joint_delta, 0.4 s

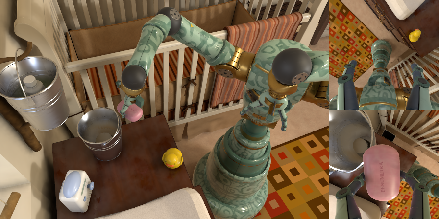R joints -14 129 16 90 -66 88 24, 371 -414 206, -5 -20 -98, -98 22 0, 49, tips 0 -33 96, 0 27 97. L joints 155 7 -118 69 -29 99 -38, 353 -39 364, 0 0 -100, -1 -100 0, 83, tips 0 50 96, 0 -49 97. Torso joints 345. Camera 778 -89 868, -55 -27 -79, -45 89 0

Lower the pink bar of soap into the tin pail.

R321532565217513474173485t500516498i500477494 L501500500501500500500500
